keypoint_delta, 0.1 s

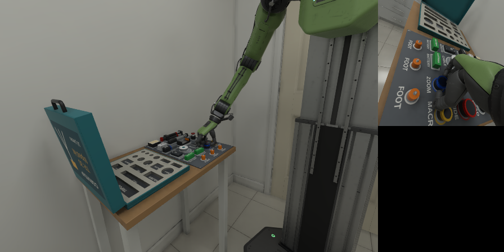R 71 354 825, 0 100 0, -93 0 -36, 25, tips 17 19 107, 17 74 107, 7 44 73, -10 40 65. Base. Camera 1159, -2 27 96, 100 6 0

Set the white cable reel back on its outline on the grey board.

R500498500504500502496500499t500500500i500501500m500499501r500500501 B500500500
